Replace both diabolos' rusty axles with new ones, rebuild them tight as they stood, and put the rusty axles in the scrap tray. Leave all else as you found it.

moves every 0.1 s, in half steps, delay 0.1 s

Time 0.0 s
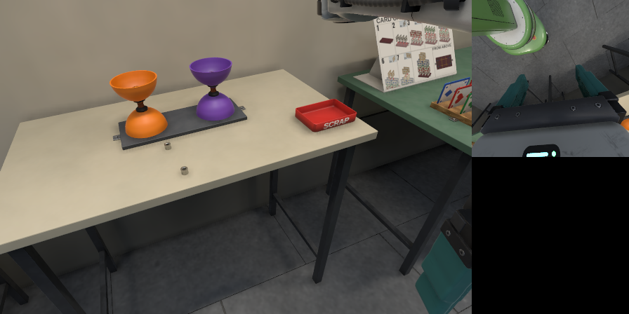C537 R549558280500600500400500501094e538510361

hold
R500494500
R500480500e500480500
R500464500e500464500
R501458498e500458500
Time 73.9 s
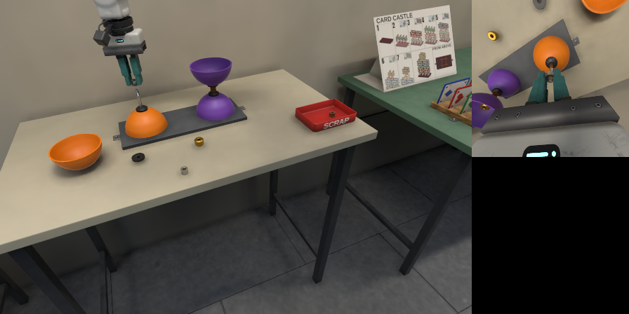C537 R426574438500600500400500497017e509507438

Re501512498
R501502498502500501500
hold
hold
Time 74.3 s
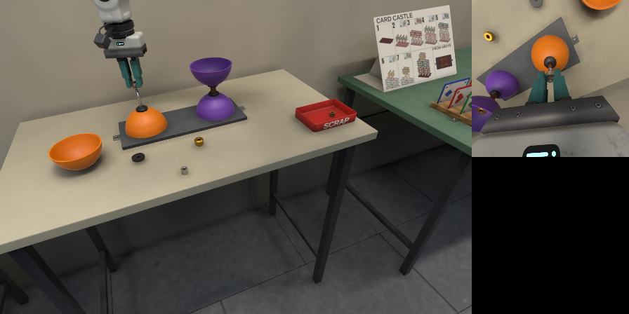C537 R426575438500600500400500497017e509509437

hold
R502500501
R502502501
R502506501
R500508500
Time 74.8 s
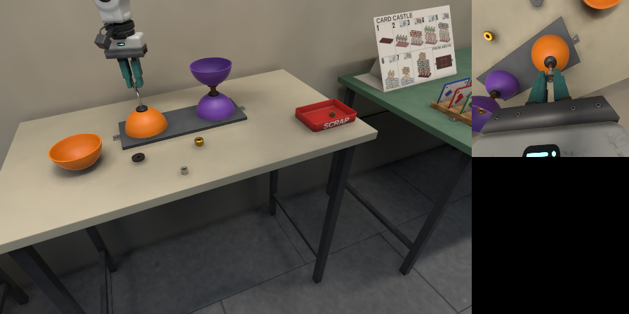C537 R427576439500600500400500497017e509509437

R500508500
R500508500
R500508500
R500508500
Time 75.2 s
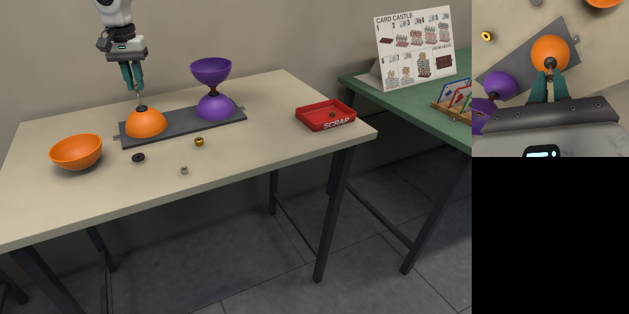C537 R426578439499600500400499497017e509510437

hold
hold
hold
R500510500
R500522500
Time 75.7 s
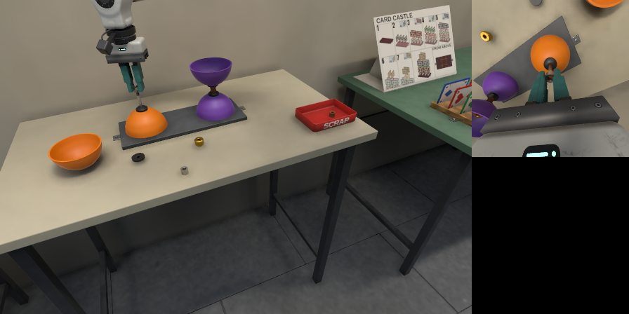C537 R426579439500600500400500497017e509511437

R500530500
R500530500
R502532501
R502530501
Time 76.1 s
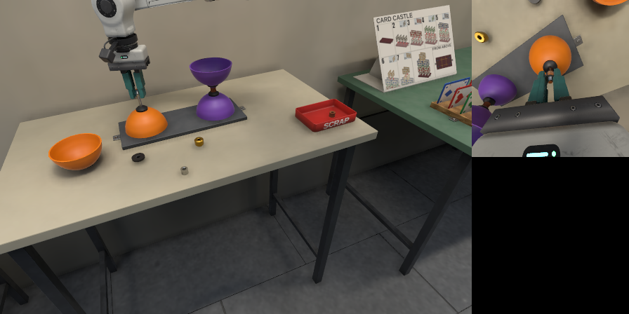C537 R426584439500600500400500497017e508513435

R502524501
R500518500500500500512
R500510500
hold
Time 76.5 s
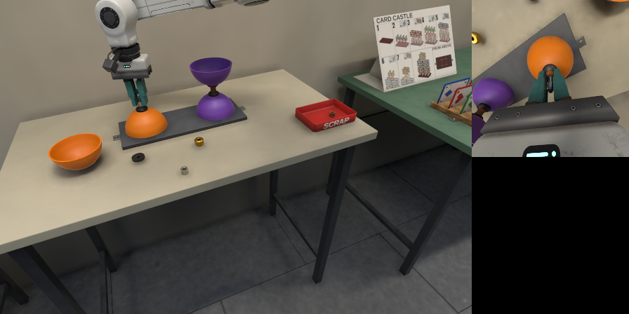C537 R426590439500600500400500497017e508516434

hold
hold
hold
hold
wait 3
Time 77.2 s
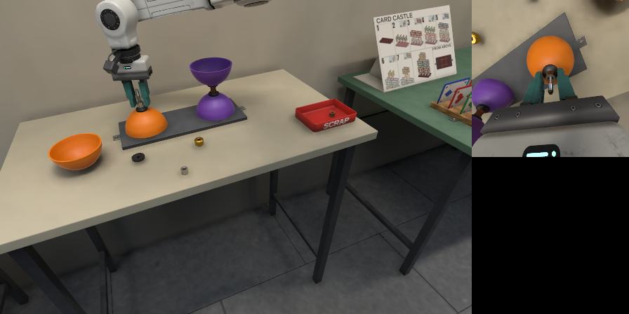C537 R426590439500600500400500497029e508516434

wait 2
R501480498
R501458498
R500444500
R500446496500500500521
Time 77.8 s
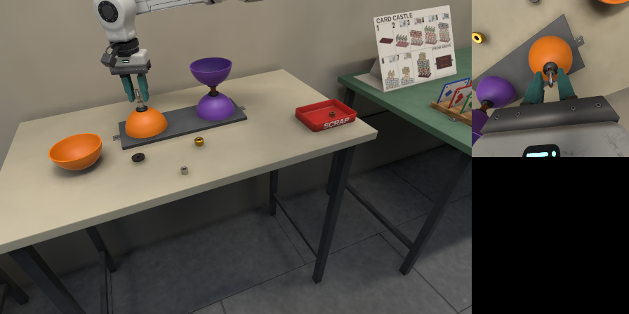C537 R426584438499600500400499497029e508514435

R502478477
R505516456
R506544434
R505550421
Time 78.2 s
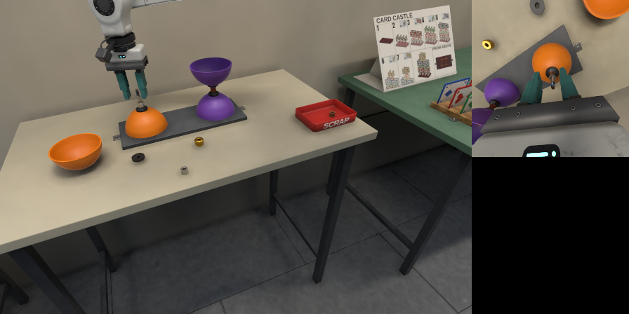C537 R427583432500600500400500498040e509512436

R507554413e493542481
R507556413
R508554416
R507548422
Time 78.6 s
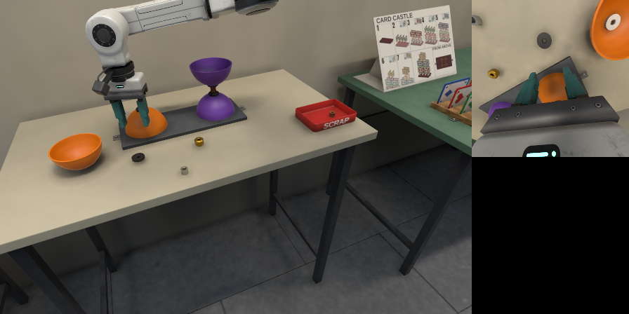C537 R428595414500600500400500497050e508520433

R505536441
R503526460
R503512479
R501504492
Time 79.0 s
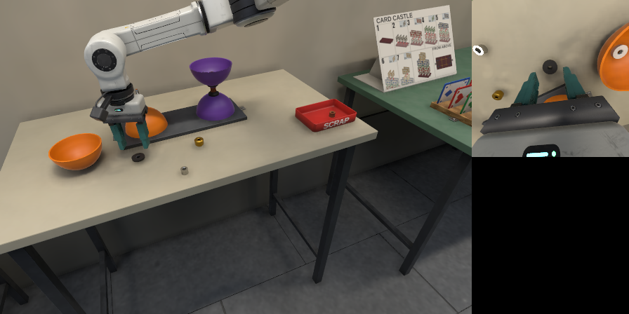C537 R429602402500600500400500498050e506525429

hold
hold
R500518500
R500538500
R500544500501498498500
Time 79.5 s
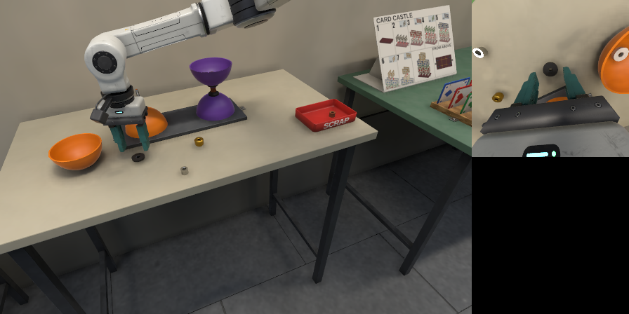C537 R429603402499600500400499498050e506526429

R500536500
R500522500500500500500
hold
hold
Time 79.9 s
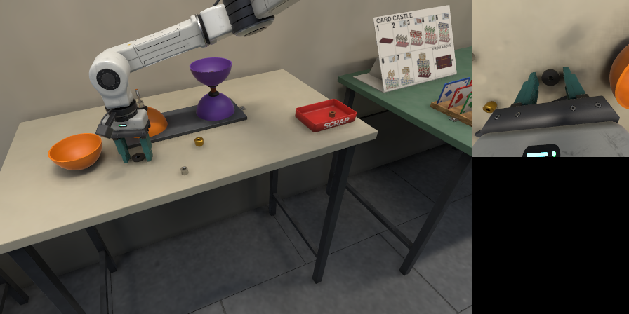C537 R429611402500600500400500497050e505529426

R500498500500500500460
R500498500500500500460
R500500500500500500460
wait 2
R501498498500500500460
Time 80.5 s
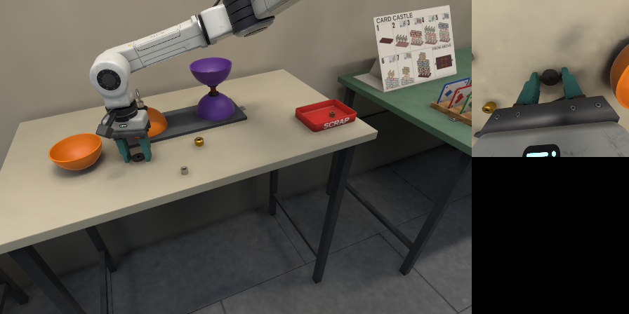C537 R429611402500600500400500497040e505529426

hold
hold
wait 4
R500496500
R500488500
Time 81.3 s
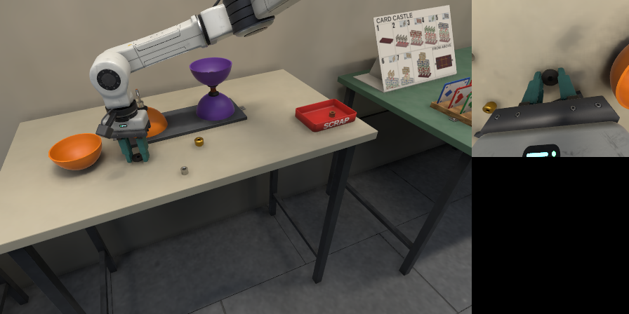C537 R429611402500600500400500497031e505529426

R501464503
R501440507e508478517
R499418517
R497404531
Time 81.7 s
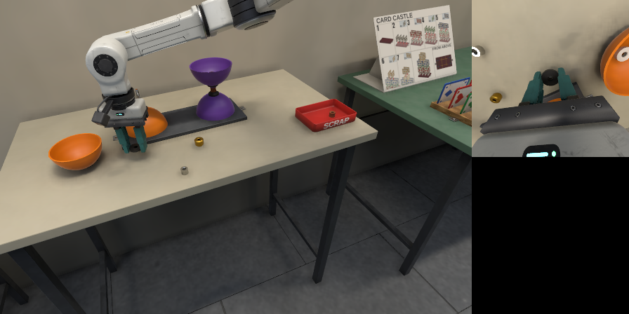C537 R429602403500600500400500497031e506526428

R496402549
R496410562
R495422574
R494434585
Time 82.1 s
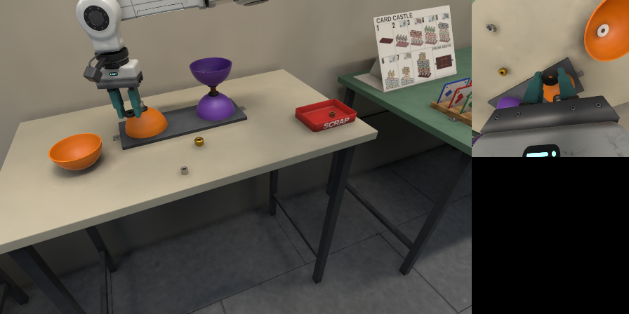C537 R428582414500600500400500497031e507516434

R494450592
R492466591
R493490574
R495508550
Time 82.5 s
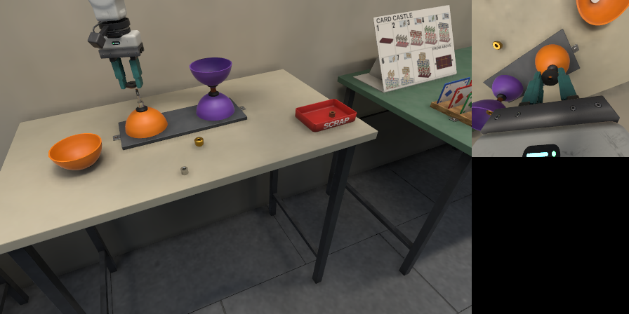C537 R427573433500600500400500497031e509508437

R497516525
R501514507
hold
R500502500
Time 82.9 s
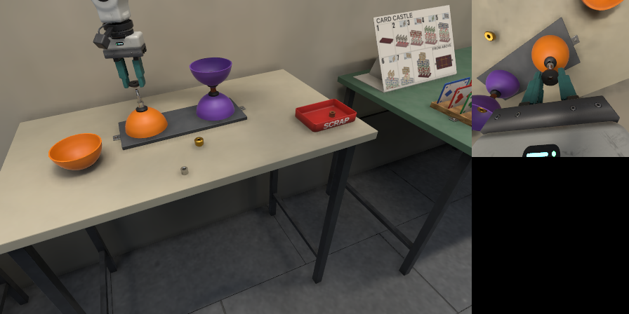C537 R426575438500600500400500497031e508508437

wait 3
R500500500
R500502500
R501506498
R501508498e501512498
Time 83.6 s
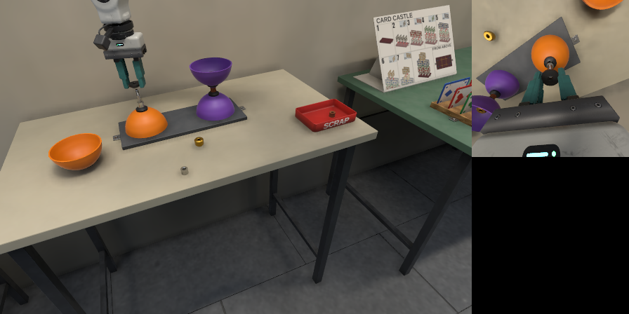C537 R426576438500600500400500497031e508508437

R500508500
R502508501
R500506500
R500508500
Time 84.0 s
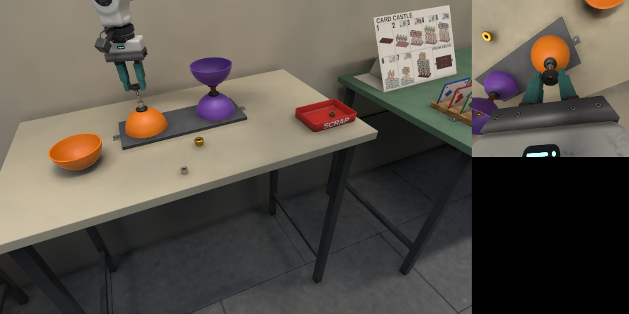C537 R426578438500600500400500497031e508510437

hold
hold
hold
R500510500
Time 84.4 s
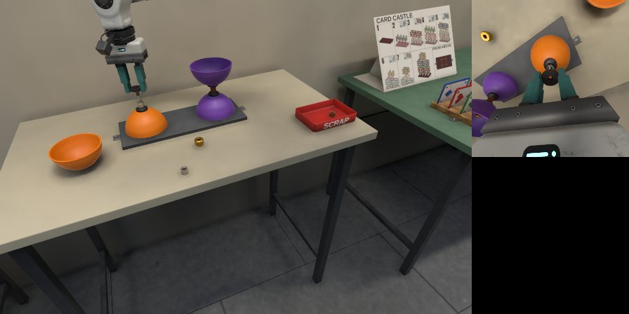C537 R426579438500600500400500497031e508511436

R500522500
R501530498
R501528498
R500524500
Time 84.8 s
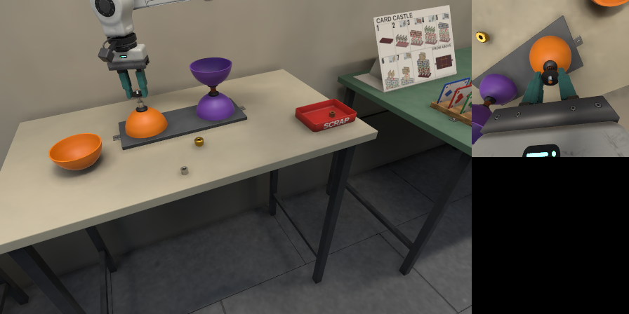C537 R426584438500600500400500497031e508513436

R500518500500500500513
R500510500
hold
hold
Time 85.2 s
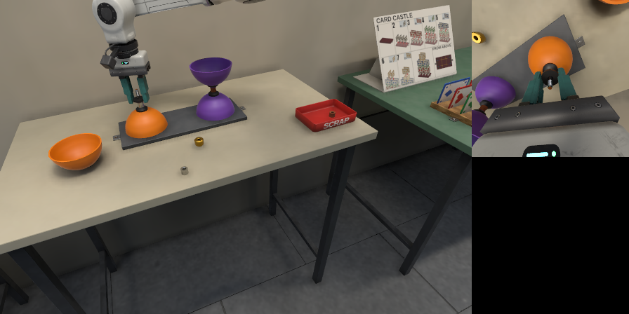C537 R426587438501600500400501497032e507515435

hold
hold
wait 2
R501486498
R501472498
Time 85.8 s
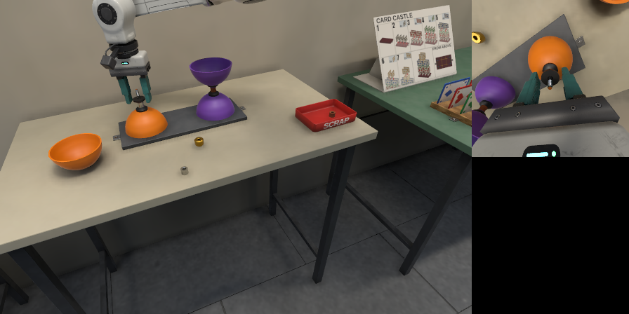C537 R426587438500600500400500497044e507515435

R500460500
R499454497500500500478
R496456489499500502500
R488464477499500506500
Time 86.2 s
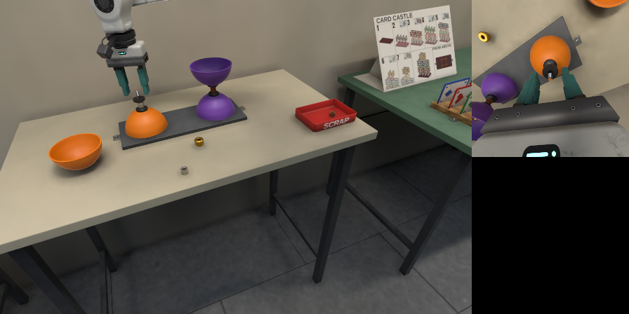C537 R426579438500600500400500497044e508511436

R477478454500500509500
R465490432500500511500
R459506416500500511500
R456518412499500513500
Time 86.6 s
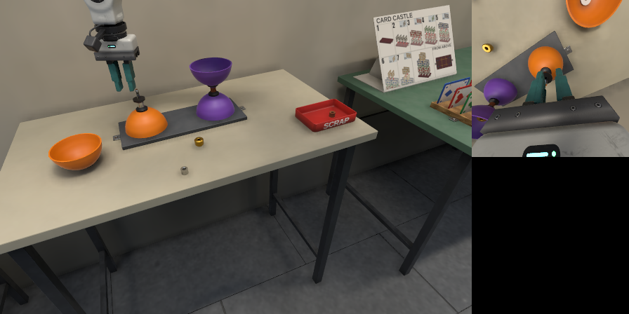C537 R421574429494600500400494497022e507509436

R457528410499500513500e473532472
R460536414499500513500
R463546422499500513500
R468550435501500512500
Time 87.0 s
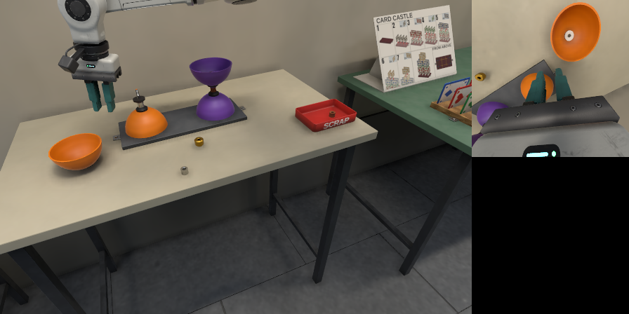C537 R412580410486599499401486497022e501515430

R478546457500500509500
R488536477499500506500
R496520494500500504500
R499506497
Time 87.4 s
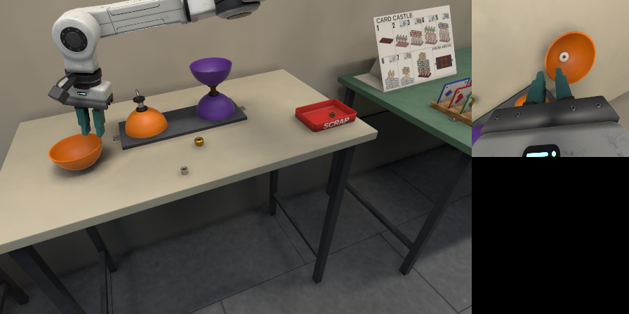C537 R407590400479598499402479497022e498521426

hold
hold
hold
hold
R502518501
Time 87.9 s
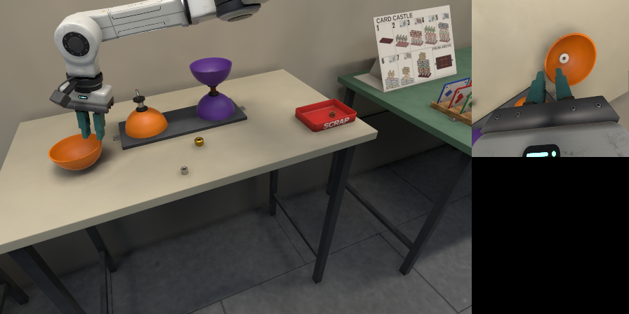C537 R407591400478598500402478497022e498521426

R502538501
R501544498
R498534499
R500520500
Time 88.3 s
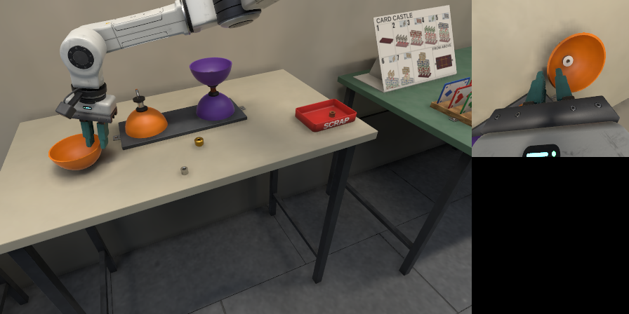C537 R407598400478598500402478497022e498524424

hold
hold
R502498501500500500478
hold
hold
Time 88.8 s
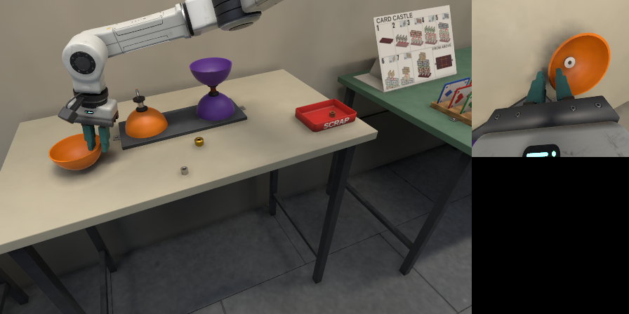C537 R407600400478598500402478497022e498525423

hold
hold
hold
hold
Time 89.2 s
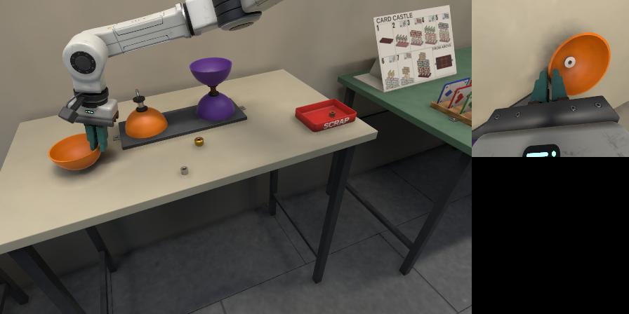C537 R407600400478598500402478497007e498525423

hold
R500500500
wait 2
R500496500
R500490500
R505476504
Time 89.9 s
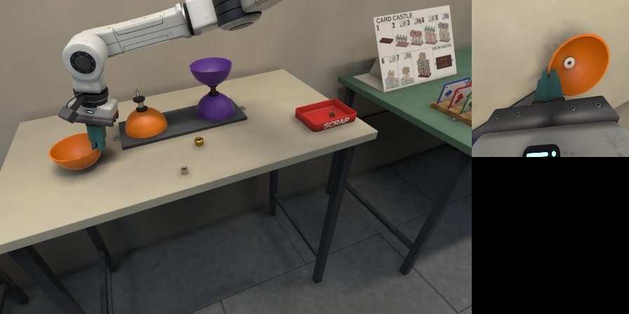C537 R407599400478598500402478497004e498525423

R510462511
R521448522
R529440533
R540432547
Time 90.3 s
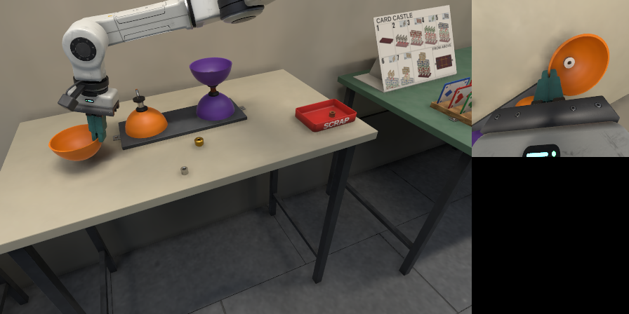C537 R410592402478598500402478497004e500522427

R549426557e559474544
R556426565
R559428568
R561432569
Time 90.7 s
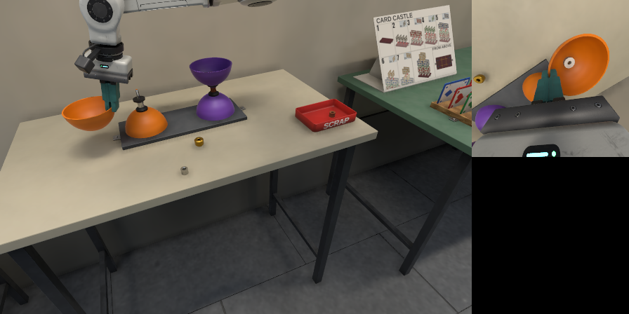C537 R420577414478598500402478497004e512516437

R560438571
R558448566
R552458559
R541472549
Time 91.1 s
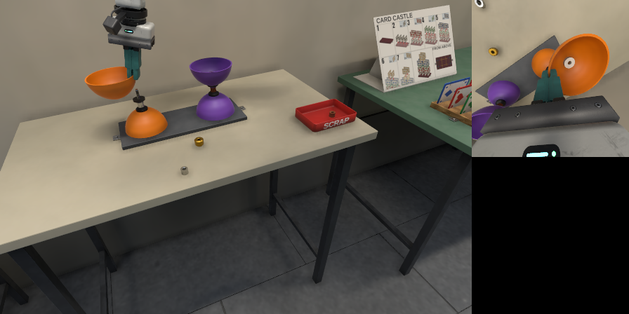C537 R432564429478598500402478497004e527509444

R533486539
R523502526
R515512516
R506516507
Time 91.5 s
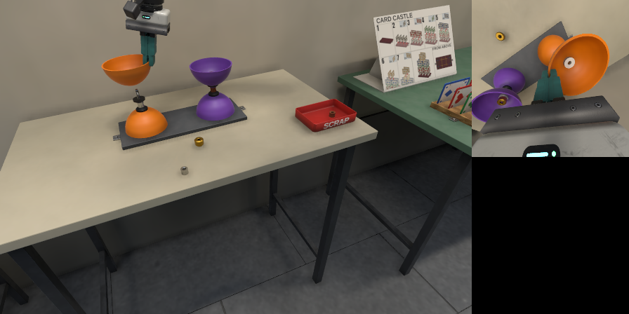C537 R440561438478598499402478497004e535507446

R501514503
R500508500
hold
hold
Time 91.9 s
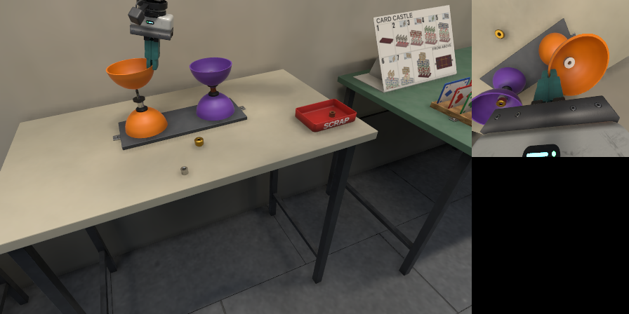C537 R441564439479598499402479497004e536508446

hold
R500500500
R499502497
R499506497
R500506500
R500506500
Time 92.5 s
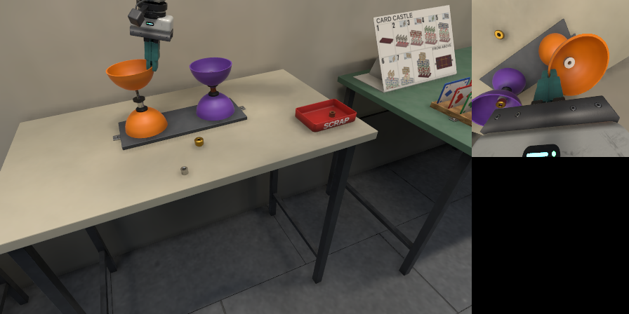C537 R440564438479598499402479497004e535509446

R500508500
R500508500
R500506500499500502500
hold
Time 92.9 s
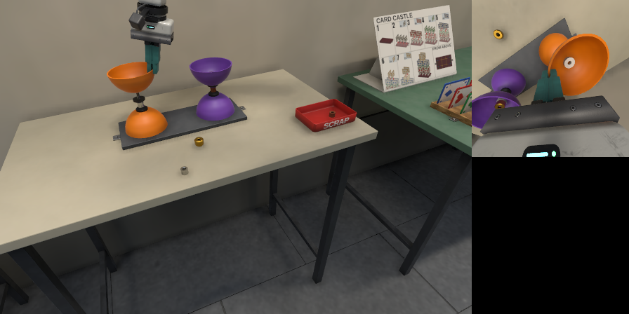C537 R440566439479598500402479497004e535509446

hold
hold
R501512498e497514497
R500524500
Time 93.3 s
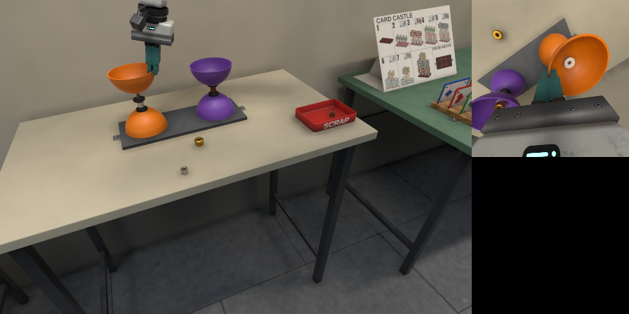C537 R440567439478598499403478497004e536510446

R500526500
R500520500500500500516
R501512498
hold
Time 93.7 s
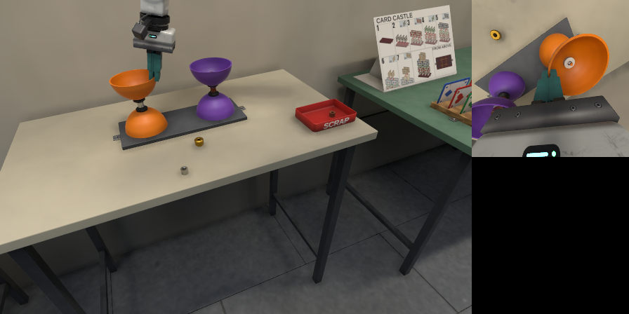C537 R440572439478598499402478497004e536513445

hold
hold
hold
hold
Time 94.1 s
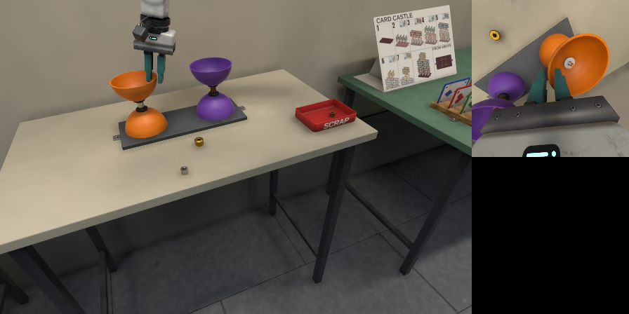C537 R440572438478598499402478497020e536514445

hold
R500484500
R503470499500500500522
R514468489501500498500
R530476476501500494500
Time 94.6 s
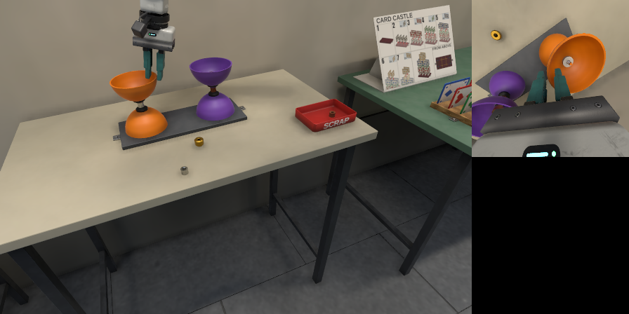C537 R441569438478598499403478497020e536512445

R551492460500500491500
R569512445500500489500
R576536440501500487500e540522498
R573554441499500487500
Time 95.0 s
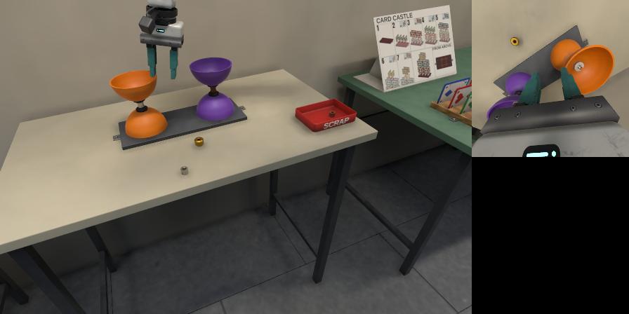C537 R451568431483599500401483497042e542510446

R563574449499500487500
R553584460499500487500
R538592469499500487500
R526590481499500488500
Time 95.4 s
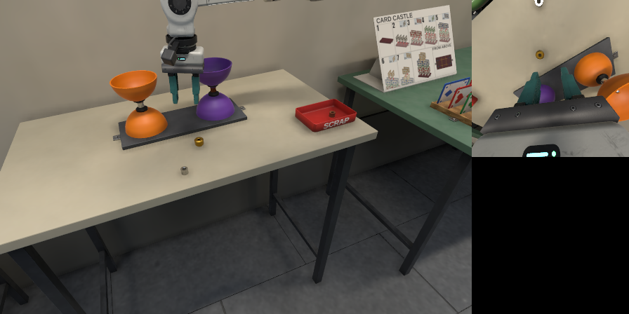C537 R464583420493600500400493497042e547518445

R514574489500500491500e494538484
R508550497501500494500
R503524499
R500508500
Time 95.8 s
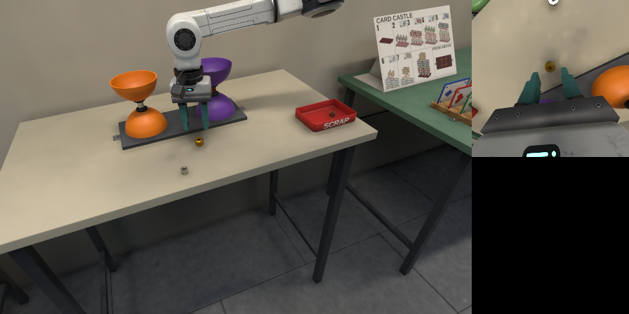C537 R468598417500600500400500497042e546525441

hold
hold
R500512500
R503526499
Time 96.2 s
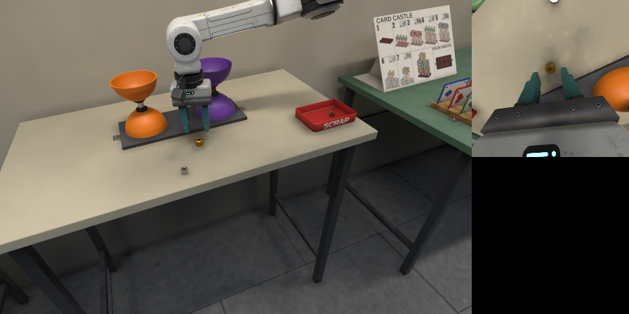C537 R468600417500600500400500497042e546526441

R501538498
R500544500
R500538500
R500526500
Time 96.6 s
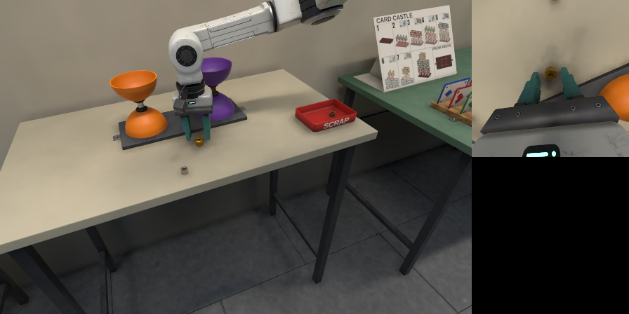C537 R468607417500600500400500497042e545529440

R501514498
hold
hold
R500498500500500500460
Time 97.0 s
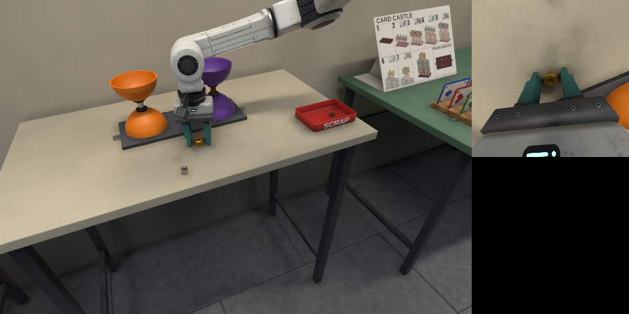C537 R468611417500600500400500497042e545530439

R499498502500500500460
R500500500500500500460
R500500500
R500500500500500500460
hold
